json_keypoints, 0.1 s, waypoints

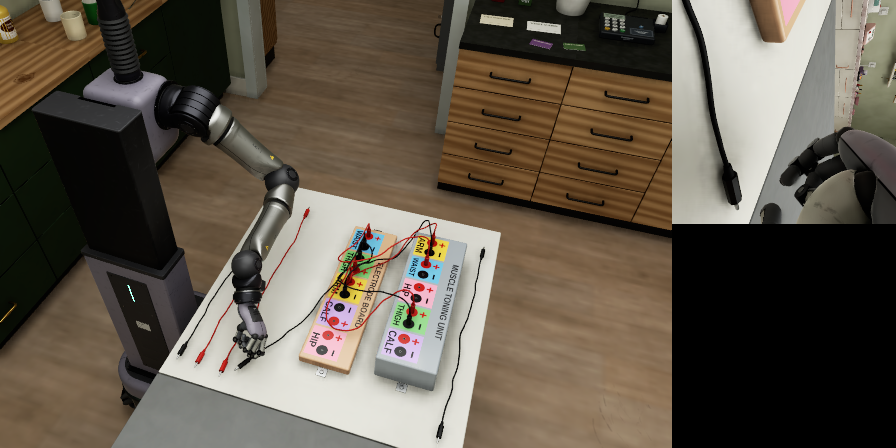R -307 -440 43, -58 28 -77, -43 -90 0, 10, tips 15 23 90, 14 55 92, 6 36 62, -8 34 56. Base. Camera -942 -895 1185, 68 25 -69, 35 -94 1
{"arm": {"points": [-238.0, -472.7, 134.8, -301.0, -426.1, 42.7, -313.8, -453.1, 42.6], "thumb": [14.7, 23.3, 90.3], "index": [14.4, 55.3, 91.6], "middle": [5.5, 36.2, 62.2], "ring": [-8.3, 33.6, 55.6]}, "base": [0.0, 0.0, 0.000]}

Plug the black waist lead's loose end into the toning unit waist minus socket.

{"arm": {"points": [-241.9, -471.3, 111.1, -304.8, -424.5, 19.0, -317.8, -452.0, 18.9], "thumb": [15.3, 22.4, 90.7], "index": [14.9, 55.8, 91.8], "middle": [5.5, 36.0, 61.6], "ring": [-8.4, 33.6, 55.0]}, "base": [-0.4, 0.4, 0.000]}
